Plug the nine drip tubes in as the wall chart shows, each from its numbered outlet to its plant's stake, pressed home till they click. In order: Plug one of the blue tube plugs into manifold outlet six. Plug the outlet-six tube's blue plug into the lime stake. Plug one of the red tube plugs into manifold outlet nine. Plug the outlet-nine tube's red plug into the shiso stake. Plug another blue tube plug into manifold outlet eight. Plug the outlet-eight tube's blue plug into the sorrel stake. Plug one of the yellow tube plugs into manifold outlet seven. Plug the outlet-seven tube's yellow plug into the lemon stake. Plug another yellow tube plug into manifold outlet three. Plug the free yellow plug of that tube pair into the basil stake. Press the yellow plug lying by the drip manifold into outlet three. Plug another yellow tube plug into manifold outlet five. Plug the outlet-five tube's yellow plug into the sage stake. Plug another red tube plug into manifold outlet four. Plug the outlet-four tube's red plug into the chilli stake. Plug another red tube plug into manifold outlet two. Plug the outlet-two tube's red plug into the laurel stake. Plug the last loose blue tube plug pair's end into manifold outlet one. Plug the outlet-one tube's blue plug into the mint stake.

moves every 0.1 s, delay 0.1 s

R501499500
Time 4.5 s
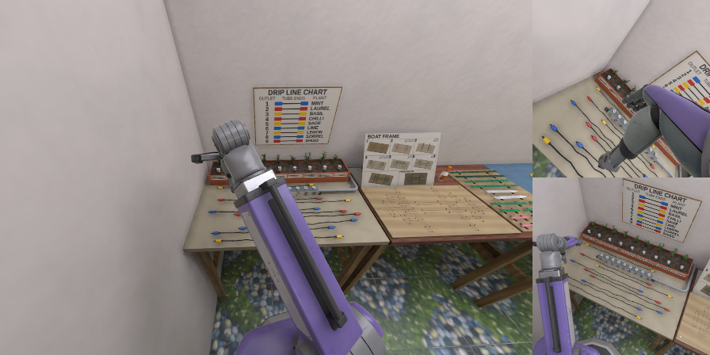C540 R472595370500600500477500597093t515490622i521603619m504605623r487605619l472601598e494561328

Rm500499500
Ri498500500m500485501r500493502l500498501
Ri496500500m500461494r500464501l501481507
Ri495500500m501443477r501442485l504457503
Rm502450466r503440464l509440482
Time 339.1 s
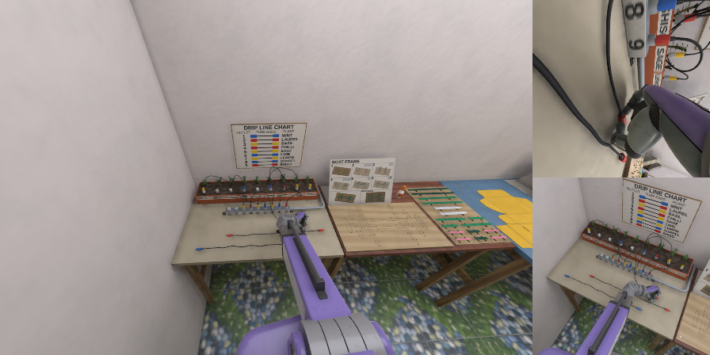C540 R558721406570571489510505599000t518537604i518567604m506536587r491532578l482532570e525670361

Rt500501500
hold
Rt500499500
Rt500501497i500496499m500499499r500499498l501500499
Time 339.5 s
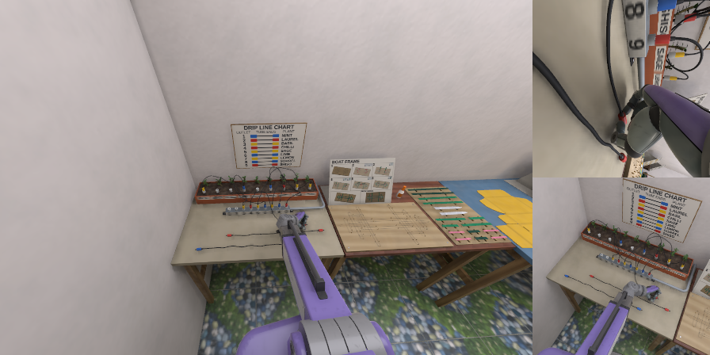C540 R558721406570571489510505599000t518538604i518567604m506536587r491532578l482532570e525670361

Rt501510493i502488495m500498496r500499496l501500497
Rt502517488i504480489m500498496l502499496
Rt503517489i504481489m500498496r500499496l502499496
Rt504518488i504482490m500498496r500499496l502500496
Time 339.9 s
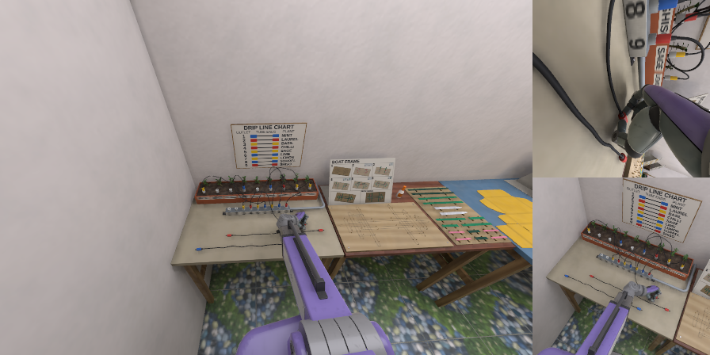C540 R558722403570571489511505599000t517540602i519563602m506534583r491531575l483531567e525671359

Rt503519487m500498496r500499496l501500496
Rm500499496r500499496l501499496
Rm500499496r500499496l501499496
Rm500499496r500499496l500500497
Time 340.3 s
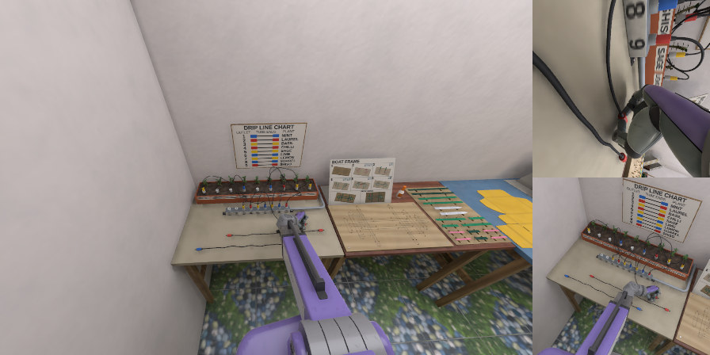C540 R558721406570571489510506599000t517540603i518563603m507532578r491530571l484530561e525670362

Rt503518485i504481489m500499496r500499496l500500498
R501500500m500499496r500499496l500500498
R501497500m500500497r500500496l500501498
R499492500
R498487500t503517486i503484490m500501498r500500497
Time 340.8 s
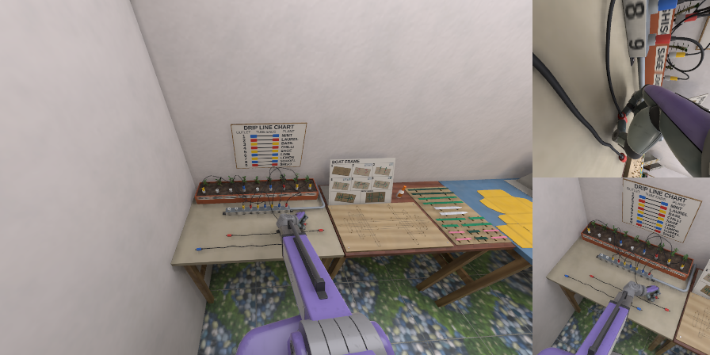C540 R558722403570571488511506599000t518540603i519563603m507531573r492528567l483531557e525671359

R495482502500501501500t502514490i502488494m500500497r500500496l501500499
R494479503501502503500t501509493i500492497m500500497
R490474505502503506500t501508494i500494498
R486468506504504509500t501508494m500501499l500500501
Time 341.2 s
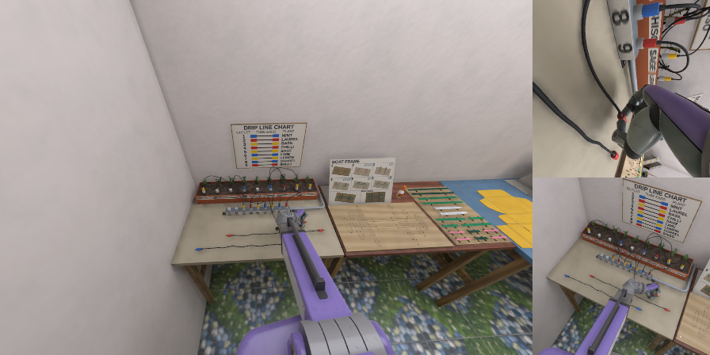C540 R556716404568572488512506599000t518540603i518563603m507532570r492528564l483531555e524666360

R480461509505505511500i501493497r500500499
R474455512505506514500t501510494i501491496
R469452515506507515500
R466452516506507516500t502512492i502489494l501500502
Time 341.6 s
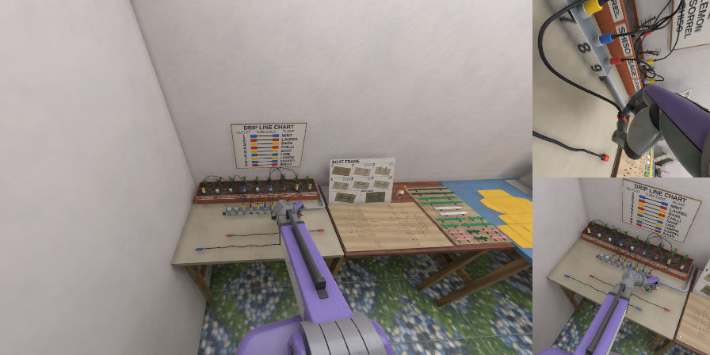C540 R548702407557581488518502598000t518540603i518563604m507532569r492528563l483531555e522651362

R464453517507507516500t503515490i503487493m500500501
R461454518507507517500t503517488i503485491
R460458518506508517500t503519486i503483490
R458462519506507517500t504520484i502481487
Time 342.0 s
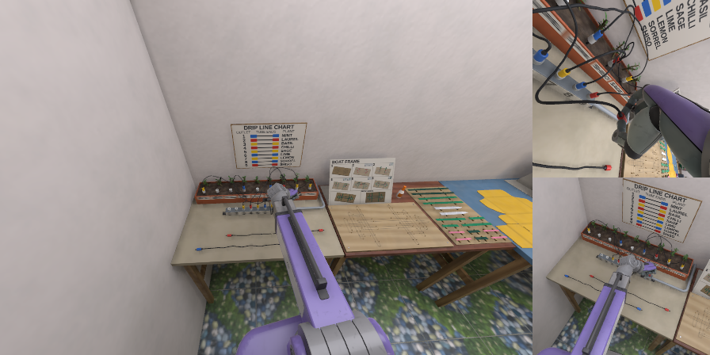C540 R534684414537592491527498596000t518540603i521563604m507532570r492528564l483531556e516634366

R456464520506507517500t504521484i501480487
R453467521507507517500
R452472521507507517500t504521482
R451476522507507516500
